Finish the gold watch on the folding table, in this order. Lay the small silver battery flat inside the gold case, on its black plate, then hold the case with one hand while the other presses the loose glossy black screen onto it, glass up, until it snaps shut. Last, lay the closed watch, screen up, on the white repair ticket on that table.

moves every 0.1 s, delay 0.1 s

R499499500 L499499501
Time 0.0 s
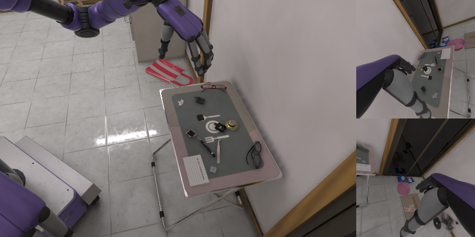C550 R424647285500600500584500446168t526482716i537682718m507683719r478684713l451681680e332578200 L503652451500600500415500553168t526518716i537318718m507317719r478316713l451319680e386642518

Li499500500m500503500
Li496500500m500534497r500518502l500504502
Li493500499m501576474r501572489l503539511
Li492500499m503592433r503601448l510593492
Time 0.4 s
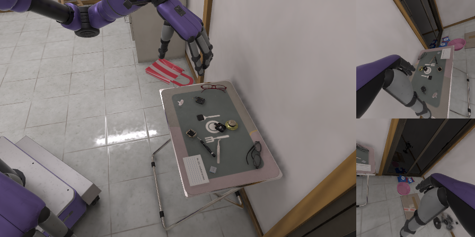C550 R424647285500600500584500446168t526482716i537682718m507683719r478684713l451681680e331578200 L503652451500600501415500553162t526518716i534318718m507343717r478331714l451324682e386642518

Li494499499m503563427r504582408l513603443
Lm503524451r504536428l508561421
Li499500500m501505482r501506468l502514442
Lm500501490r500500495l500499479
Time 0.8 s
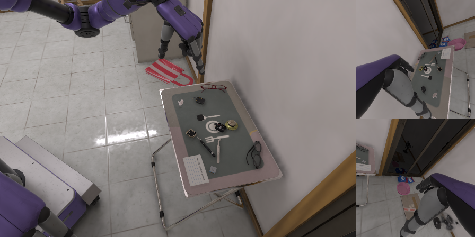C550 R424646285500600500584500446168t526482716i537682718m507683719r478684713l451681680e331578200 L503651452500600501415500553122t526519716i527317717m511424639r482431624l463435619e386642518

Lm500500493r500500496l501500496
Ll501500497
Ri498500500m500491500r500499500 Lr500500496
Ri495500500m500450492r500469501l501490505 Lr500500497l501499498
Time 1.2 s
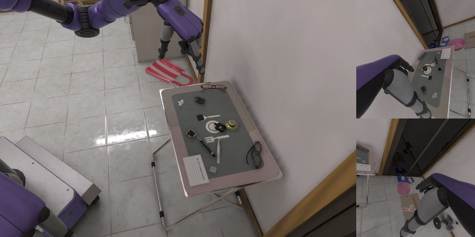C550 R424646285500600500584500446168t526482716i537682718m507683719r478684713l451681680e331578200 L503652451500600500415500553122t526519716i527317717m511424631r482431620l463434607e386642518

Ri492500499m502408456r501417481l505446510 Lr500499497l500499498
Ri492500499m503415426r504395429l511398479
Ri496501500m501455427r503432414l511405429 Lr500499498l500499499
Ri497501500m501487460r502478434l507456424
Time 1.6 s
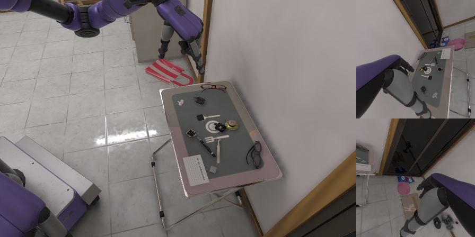C550 R424647285500600500584500446124t526481716i528682718m509582656r481577662l459589673e331578200 L503652451500600500415500553122t526519716i527317717m511424631r483430617l463432605e386642518

Rm501498485r501499473l501495452
Rm501499496l501502488
Rr501500496l501500497
R499499501t500502501i500491502l500500496 L499499500t500498501i500509502
